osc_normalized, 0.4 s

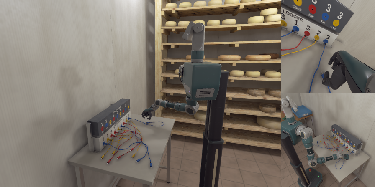R 352 -489 46, 17 8 -98, 82 -57 10, 13, tips 17 27 106, 17 67 108, 6 43 74, -10 40 66, -22 39 60. Base. Camera 411 1027 733, -1 -96 -27, -100 1 -2

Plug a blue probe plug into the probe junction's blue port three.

[-0.052, 0.014, -0.065, 0.174, -0.127, -0.396, 0.73, 0.000, 0.000, 0.000, 0.000, 0.000, 0.000, 0.000, 0.000, 0.000, 0.000, 0.000, 0.000, 0.000, 0.000, 0.000, 0.000, 0.000, 0.000]
